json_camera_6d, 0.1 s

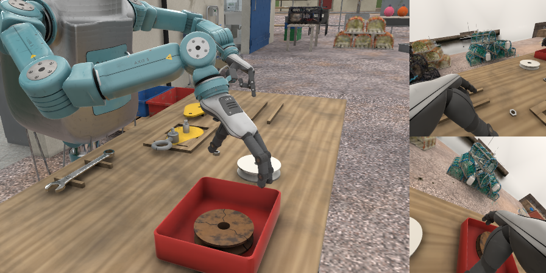R 60 57 662, -1 92 40, 58 33 -74, 96, tips 15 -30 113, 21 124 112, 4 124 113. L 114 -150 1179, -20 97 -15, -92 -13 37, 65, tips 15 8 124, 15 -101 125, 6 -44 74. Base. Camera 1243, -2 -93 -37
{"right": {"position": [0.060, 0.057, 0.662], "rotation": [0.812, -0.229, 0.537, 0.584, 0.327, -0.743], "gripper": 0.096, "thumb": [0.015, -0.030, 0.113], "index": [0.021, 0.124, 0.112], "middle": [0.004, 0.124, 0.113]}, "left": {"position": [0.114, -0.150, 1.179], "rotation": [-0.335, -0.212, -0.918, -0.922, -0.129, 0.366], "gripper": 0.065, "thumb": [0.015, 0.008, 0.124], "index": [0.015, -0.101, 0.125], "middle": [0.006, -0.044, 0.074]}, "base": [0.000, 0.000, 0.000]}

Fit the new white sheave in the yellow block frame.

{"right": {"position": [0.072, 0.048, 0.694], "rotation": [0.711, -0.270, 0.650, 0.703, 0.292, -0.648], "gripper": 0.096, "thumb": [0.015, -0.030, 0.112], "index": [0.021, 0.124, 0.112], "middle": [0.004, 0.124, 0.113]}, "left": {"position": [0.114, -0.150, 1.179], "rotation": [-0.335, -0.212, -0.918, -0.922, -0.129, 0.366], "gripper": 0.065, "thumb": [0.015, 0.008, 0.124], "index": [0.015, -0.101, 0.125], "middle": [0.006, -0.044, 0.074]}, "base": [0.000, 0.000, 0.000]}
